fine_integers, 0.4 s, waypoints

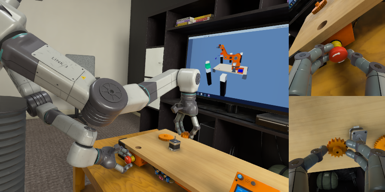R 815 -347 182, 8 2 -100, 0 100 2, 36, tips 0 -27 145, 12 26 146, -12 26 146. L 623 -196 37, 92 13 -37, -12 -81 -57, 26, tips 0 27 145, 12 -14 147, -12 -18 147. Camera 245 -847 447, 56 81 -16, 83 -56 6
81534,-34722,18159,-18,30630,234,3582,0,-2714,14487,1152,2584,14583,-1151,2572,14632,62341,-19607,3665,-22106,6004,-14289,2569,0,2653,14507,1151,-1445,14655,-1152,-1808,14696

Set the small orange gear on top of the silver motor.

81897,-28957,17820,-22,30655,227,2082,0,-1182,14077,1152,1416,14296,-1151,1397,14343,62356,-19617,3613,-22126,6094,-14229,1079,0,1109,14009,1151,-87,14147,-1151,-584,14259
